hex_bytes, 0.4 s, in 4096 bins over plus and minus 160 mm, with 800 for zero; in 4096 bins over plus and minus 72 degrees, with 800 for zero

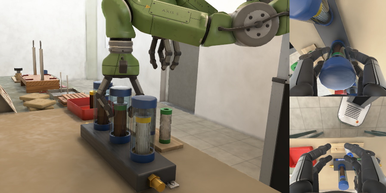R 68 77 888, 0 100 0, 53 0 -85, 33, tips 18 -24 146, 18 24 146, -18 24 146, -18 -24 147. L -57 177 644, 1 100 0, -99 1 -13, 35, tips 19 25 145, 18 -26 145, -18 -26 145, -18 27 145. Base. Camera 300, 1 21 98, 100 -3 0

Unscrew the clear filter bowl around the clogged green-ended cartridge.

8048027FF800800800BD88008008008008008008008008008008008007FD8007FC7FC7FA2B5D6D800800800800800800800800800800800800800800800
